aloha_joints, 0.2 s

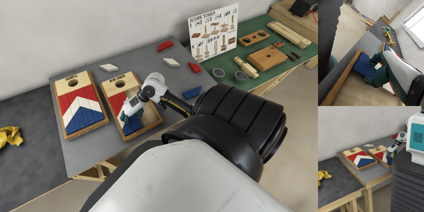R joints -12 27 126 63 -82 -51, 316 -183 43, 5 12 -99, 32 94 13, 40, tips 15 18 125, 24 73 125, 6 73 125, -10 43 56, -22 41 51. Torso joints 422. Base. Head -48 60. Camera 36 -53 667, 33 -37 -87, -74 -67 0
[-0.214, 0.468, 2.204, 1.092, -1.430, -0.886, 0.41, 0.015, 0.018, 0.125, 0.024, 0.073, 0.125, 0.006, 0.073, 0.125, -0.010, 0.043, 0.056, -0.022, 0.041, 0.051, 0.422, 0.000, 0.000, 0.000, -0.838, 1.048]

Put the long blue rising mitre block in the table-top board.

[-0.260, 0.573, 2.165, 1.258, -1.266, -0.945, 0.26, 0.014, 0.033, 0.122, 0.022, 0.066, 0.124, 0.006, 0.066, 0.123, -0.011, 0.043, 0.055, -0.021, 0.041, 0.052, 0.422, 0.000, 0.000, 0.000, -0.837, 1.048]
